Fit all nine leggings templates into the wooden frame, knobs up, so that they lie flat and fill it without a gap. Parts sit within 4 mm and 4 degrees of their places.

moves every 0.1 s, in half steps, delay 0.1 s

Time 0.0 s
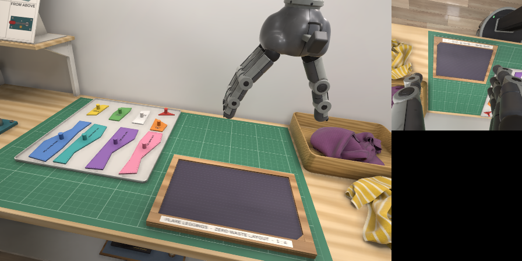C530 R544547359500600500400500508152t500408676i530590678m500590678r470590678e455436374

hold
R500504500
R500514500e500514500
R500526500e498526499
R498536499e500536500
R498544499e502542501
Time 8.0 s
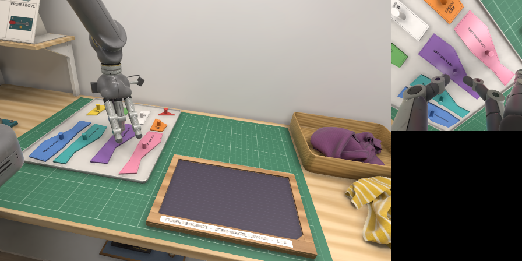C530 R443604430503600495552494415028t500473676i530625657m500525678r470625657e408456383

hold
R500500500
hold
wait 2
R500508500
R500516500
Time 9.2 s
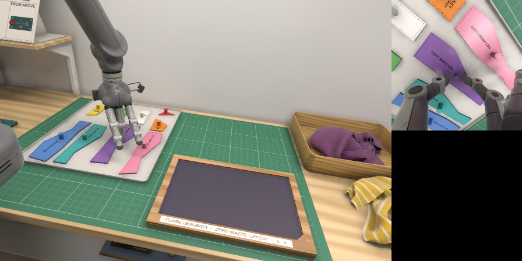C530 R443611430503600495552494415021t500477676i530625657m500521678r470625657e410461389

R498506499t500506500m500495500
Rm500495500
Rt500506500m500495500
Rt500503499i500499501m500495498r500499501
Rt500508496i500494505m500487494r500494505
Rt500513494i500493506m500479490r500493506
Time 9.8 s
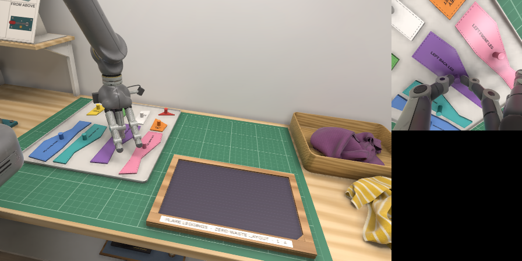C530 R443613430503600495552495415011t500482677i530625657m500516678r470625657e410461389

Rt500515493i500493506m500477489r500493506
Ri500492506r500492506
Ri500492506r500492506
R502498501i500492506r500492506
R500490500i500492505r500492505
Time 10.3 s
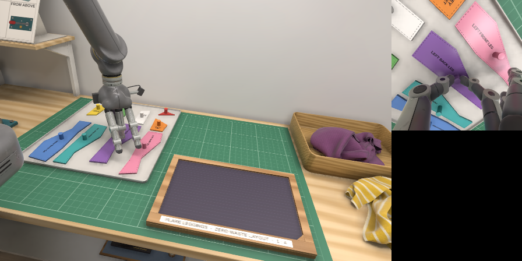C530 R443613430503600495552495415008t500484675i530613666m500515677r470613666e410461389

R501482498i500492505r500492505
R507470493500496500500i500493504r500493504
R516460484500490500500i500493504r500493504
R532456466500480500500
R551456445499470502500i500495502r500495503
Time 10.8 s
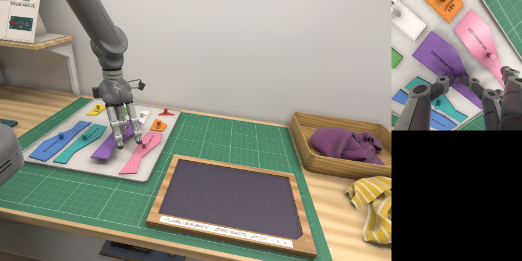C530 R445605428503600496557495418008t500484675i530602673m500515677r470602673e410455381

R570462429499460502500
R582472418500454500500i500497501r500497501
R586484413500450500500i500496502r500499500
R588494410498448499500
R589498411498446499500r500498501
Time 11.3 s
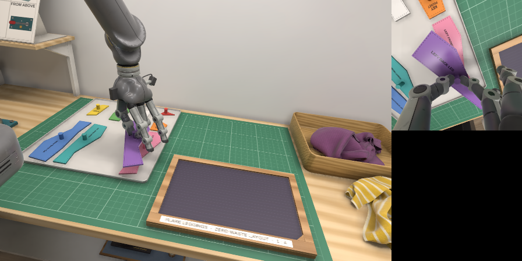C530 R466597406504600498586495449008t500484675i530596676m500515677r470597675e420450366

R589500408498446499500
R591500409500448500500
R589500411500448500500
R588500410498448499500e552508448
R588498410498448499500e551510445
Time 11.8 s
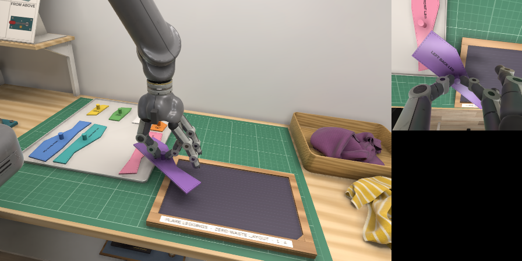C530 R491598381505600500600495498008t500484675i530594677m500515677r470596676e434451352

R588498410498448499500
R584500415500450500500
R571500427501458498500
R555500441499466497500
R537502463499478497500
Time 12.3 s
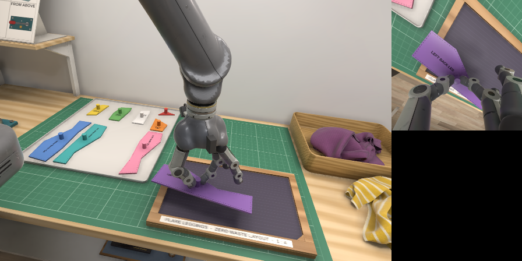C530 R513598358504600503590495543008t500484675i530594677m500515677r470595676e446455339

R521506480500488500500
R508514491
R501520498
R499516502
R500512500
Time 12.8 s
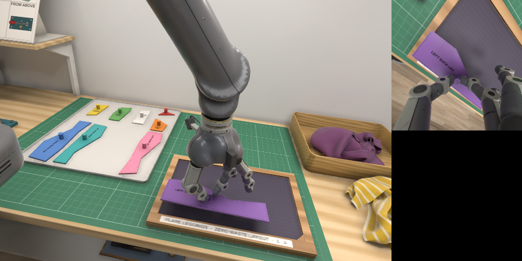C530 R517601354504600503586495550008t500484675i530594677m500515677r470595676e450458338

hold
R500502500
hold
R497500501500498500500
hold
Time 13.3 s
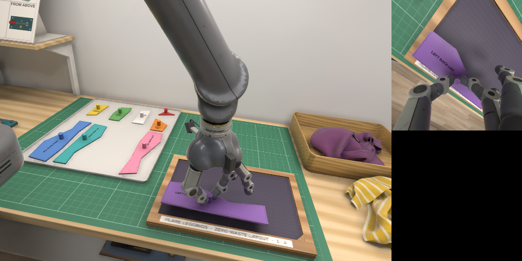C530 R517603353504600503586495551008t500484675i530594677m500515677r470595676e451458338

R500498500
R500500500
R498508499500498500500
R497516498499496502500
R498522499
R500526500500498500500
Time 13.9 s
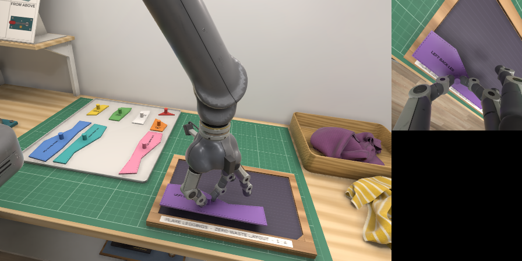C530 R517605353504600502585496552008t500484675i530594677m500515677r470595676e453460338

R498522499
R498516499
R497510498
R495506497
R495502497
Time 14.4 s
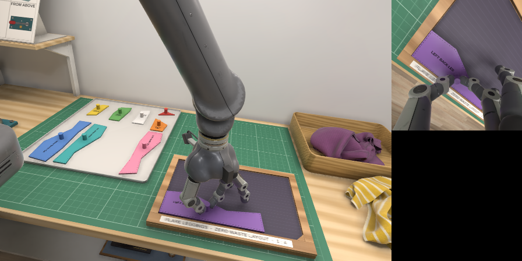C530 R516610353504600503585496553008t500484675i530594677m500515677r470595676e456462338

R497502498
R497502498
R498502499
R498502499
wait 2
Rt500507498m500488496
R500500500t500499500m500499500
Rt500498500m500501500
R500500500t500497500m500502500
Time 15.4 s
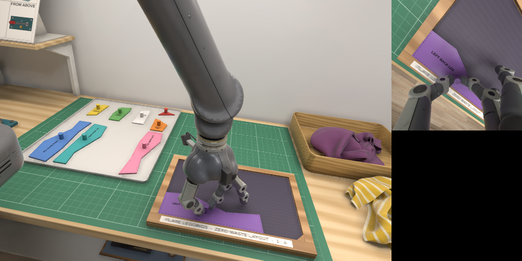C530 R516611352504600503585496553012t500482675i530594677m500518678r470595676e456462338

Rt500497500m500503500
R500496500t500492500i500509496m500507500r500508496
R500492500t500490500i500517491m500507500r500517490
R500486500t500493500i500523486m500505500r500521487
R500474500i500519487r500519487
R496462502500498500500i500512491r500514490
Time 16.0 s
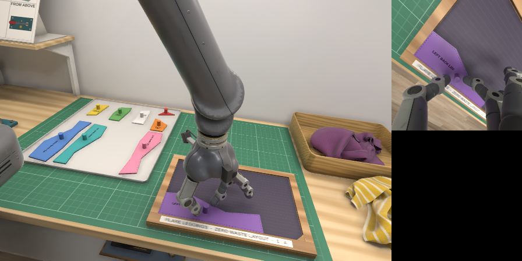C530 R516607352504600503585495553028t500473675i530616664m500524678r470616664e453460338

R489458509500496500500i500508493r500508493
R477458520500492500500r500504496
R454466539499484502500r500503497
R433476556499476502500i500502498
R416488571500470500500r500505496
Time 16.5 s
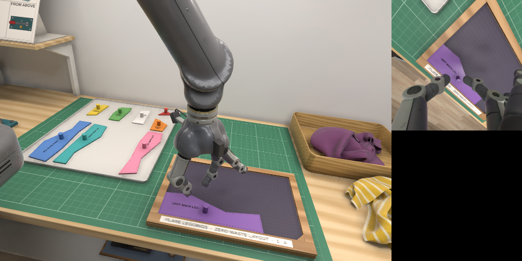C530 R506597361504600503577495563028t500473676i530624658m500525678r470621660e442453340

R403496579500464500500r500505496
R396500582500462500500r500503497
R392500584500464500500
R392500581501464503500
R393500580501462503500r500503497
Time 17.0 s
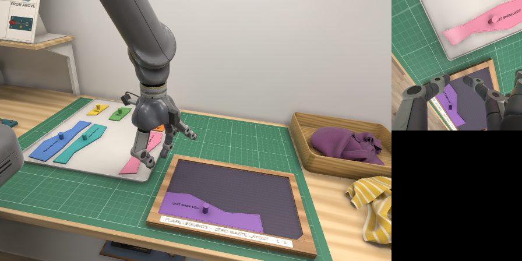C530 R477597384503600504551495586029t500473676i530625657m500525678r470622660e429448346

R393500580502462501500
R390500580502464501500
R390500577501464503500e477496520
R389500575501462503500e483500522
R387500573502462501500e481502528
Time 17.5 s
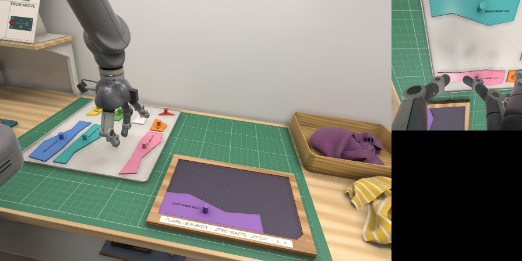C530 R447597406501600504516496599029t500473676i530625657m500525678r470622660e421446353

R387500573502464501500e483504532
R394502568502466501500
R404504560502468501500
R423508547501474503500
R446516533501482503500
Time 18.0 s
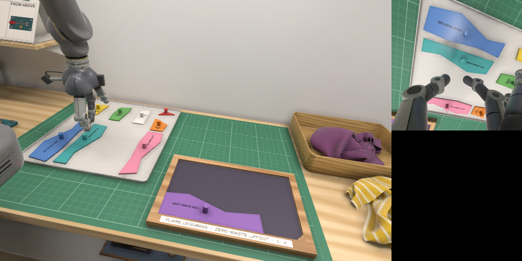C530 R419598424500600504485496599029t500473676i530625657m500525678r470622660e416448363

R470526519502490501500
R487530508
R496524502
R500516500
R501508498
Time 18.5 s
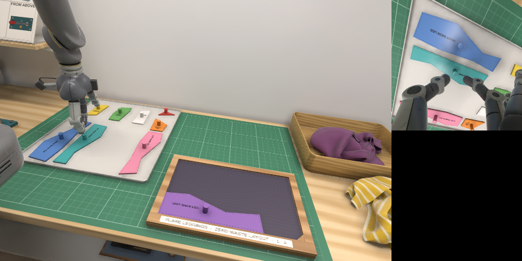C530 R415604426499600505481495598029t500473676i530625657m500525678r470622660e418451370

hold
hold
R501508498
R501518498
R500526500
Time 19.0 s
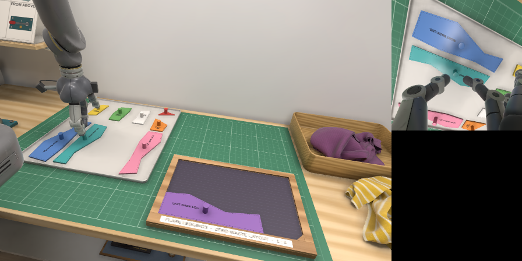C530 R415606426499600505481495598029t500473676i530625657m500525678r470622660e418452372

R500528500t500503500m500496500r500503497
R500526500t500504500m500495500
R498520499m500495500
R501512498t500504500m500495500
R500504500t500504500m500495500
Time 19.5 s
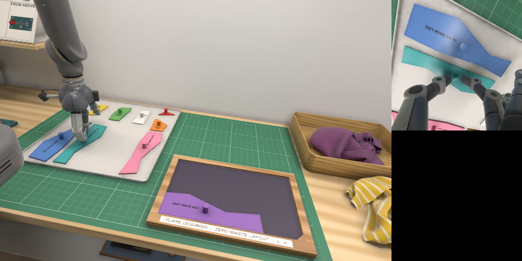C530 R415613426499600505481495598020t500477675i530625657m500519678r470621660e419456378

Rt500504500m500495500
Rt500504500m500495500
R500500500t500504500m500495500
Rt500501500m500496499
Rt500507497i500495504m500488494r500501499
Rt500512495i500493506m500480490r500497503
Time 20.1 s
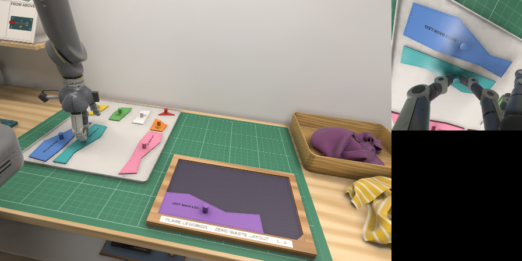C530 R415613426499600505481495598011t500480676i530624657m500514678r470621660e419456378

Rt500514494i500493506m500478489r500493505
Rt500514494i500492506r500492506
R500498500i500492506r500492506
R500492500i500492506r500492505
R501482498i500492505r500492505
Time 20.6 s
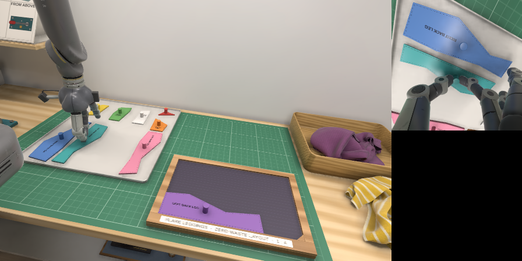C530 R415612426499600505481495598008t500482675i530612667m500513677r470610669e419455377

R509470497500502500500i500492505
R522460493500508500500i500492505r500494504
R545456487500518500500i500492505r500494503
R568456481499528502500i500492504
R593464474499536502500
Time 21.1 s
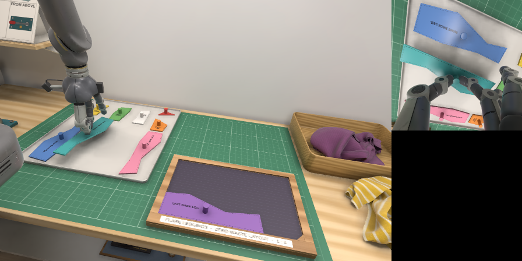C530 R425601423500600505494495600008t500482675i530600674m500513677r470600674e419450365

R609472468500542500500r500497501
R617482466500546500500i500497501r500496502
R620494465498548499500
R620500465498548499500
R618500464498546499500e543512490
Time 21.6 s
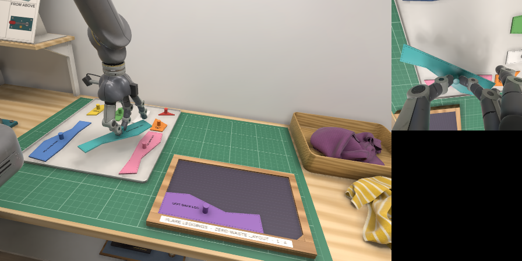C530 R457598413501600505537495593008t500482675i530595676m500513677r470596676e426450358

R620498465501546498500
R620500465501548498500
R620500465498548499500
R618500464498546499500
R620500465499546497500
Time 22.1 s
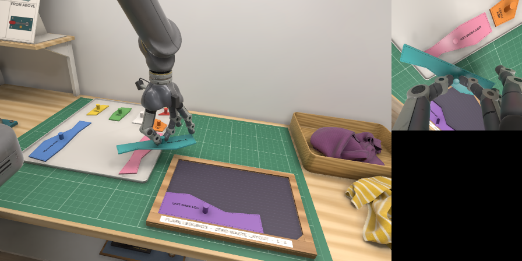C530 R490598403503600503574496567008t500482675i530595676m500513677r470596676e439455357

R620500465499548497500
R617498466501546498500
R612498467501544498500
R597500471499538497500
R575502478499530497500
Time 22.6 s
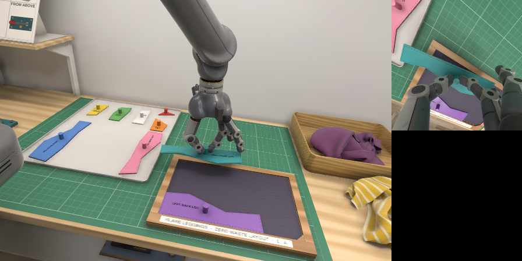C530 R522598393504600501596495529008t500482675i530595676m500513677r470596676e452464359

R548502486501518498500
R527506492501510498500
R512514496
R502518501
R499516502
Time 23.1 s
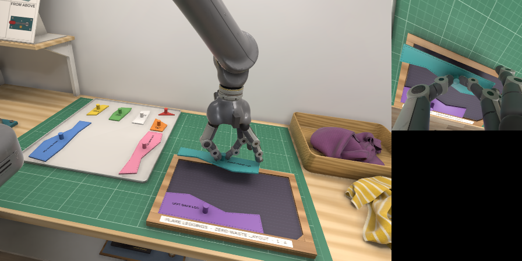C530 R529601391505600501598495519008t500482675i530595676m500513677r470596676e457468360

R498514499e508506498
Re506504494
hold
R499498502
hold
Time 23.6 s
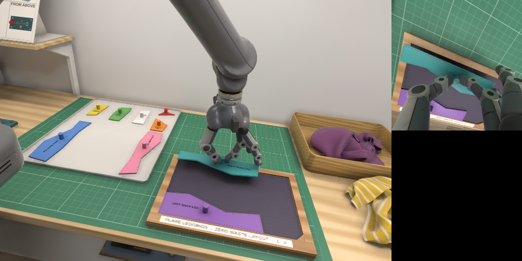C530 R529602391505600501598495520008t500482675i530595676m500513677r470596676e458469359

hold
hold
R500508500500498500500
R500518500500496500500
R500524500500496500500
R499526502500496500500
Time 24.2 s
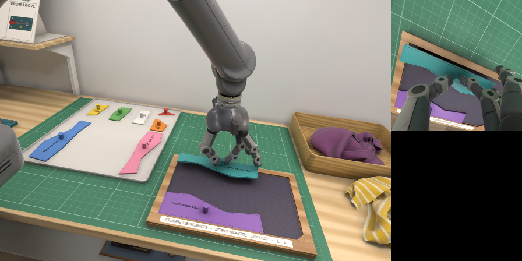C530 R529606391505600501597495522008t500482675i530595676m500513677r470596676e459470359

R500522500
R500516500
R499510502
R495506504
R495502504
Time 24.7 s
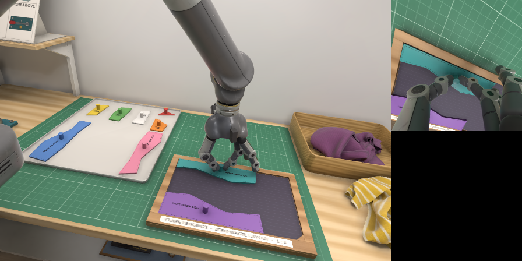C530 R529610392505600501597495523008t500482675i530595676m500513677r470596676e461473361

R498502503
R499502502
R499502502
R499502502
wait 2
Rt500507498m500489496r500499500
R500500500t500499500m500499500r500499500
Rt500498500m500501500r500501500
Rt500497500m500503500r500501500
R500500500t500497500m500503500
R500498500t500493500i500508496m500509500r500508496
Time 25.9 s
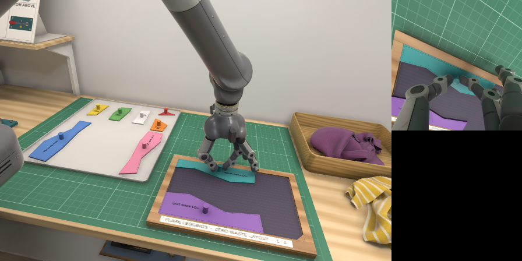C530 R528611392505600501597495523014t500479675i530595676m500516678r470596676e461473361

R500492500t500491500i500517491r500516491
R500484500t500494500i500517491m500507500r500517490
R498472499t500498500i500516490r500515490
R497464501t500501501i500514489r500512491
R486458503i500511491r500510492
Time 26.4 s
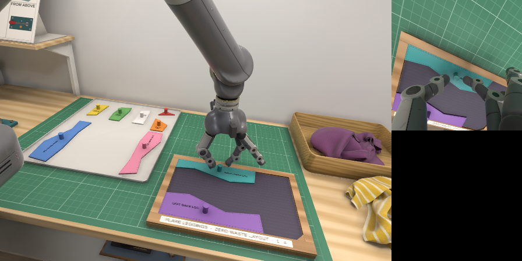C530 R528605392505600502597494523029t500472675i530617664m500525678r470617664e458470360

R471460507499498502500i500508494r500507493
R445464513499496502500r500505496
R419474520500494500500
R394486527500494500500
R379496529499494502500i500502498
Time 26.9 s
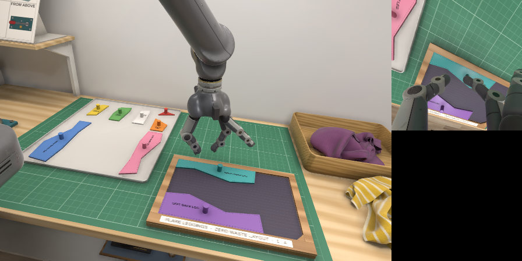C530 R510597397505600502596494527028t500473676i530623659m500525678r470625657e445459359

R374500528499492502500
R373500530500492500500
R373500530500492500500e443472498
R372500529499492502500
R373500530499492502500
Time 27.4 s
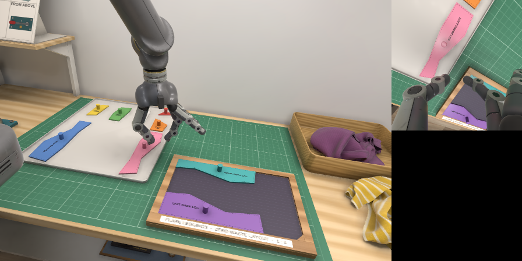C530 R474597406506600502594494534028t500473676i530623659m500525678r470625657e427450360

R372500532499492502500
R372500529501492503500
R374500528501492503500
R373500530499492502500
R372500532499492502500
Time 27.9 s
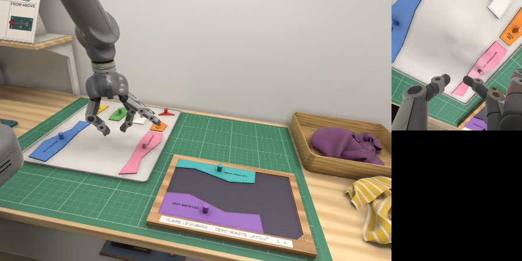C530 R439597415506600502591494541028t500473676i530623659m500525678r470625657e412447361

R372500529501492503500
R374500528501492503500
R380500527499492502500
R391504525500494500500
R414510519502494501500
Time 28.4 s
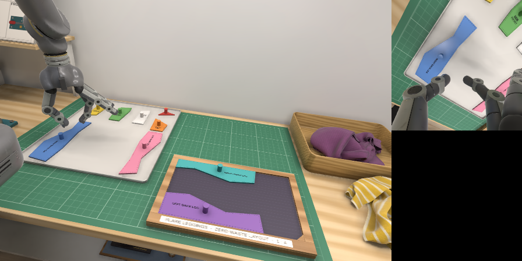C530 R405597423506600502588494547028t500473676i530623659m500525678r470625657e400446365

R439518515501496503500
R467524509e501512530
R488528504
R497524501
R500518500
